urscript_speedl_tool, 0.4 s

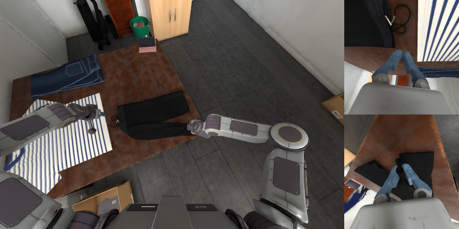R 114 664 189, -16 91 38, -3 38 -93, 3. L -387 588 231, 2 94 34, -100 0 7, 0. Base. Head 0 69. Camera 1324, 0 93 36, 100 0 0

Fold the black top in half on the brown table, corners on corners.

speedl(in_tool([0.006, 0.016, 0.005, 0.03, 0.01, 0.01]), a=5) # right
rq_move(200) # right
speedl(in_tool([0.000, 0.000, 0.000, 0.00, 0.00, 0.00]), a=5) # left
rq_move(255) # left
set_base([0.000, 0.000, 0.000])
set_head([0.00, 0.00])
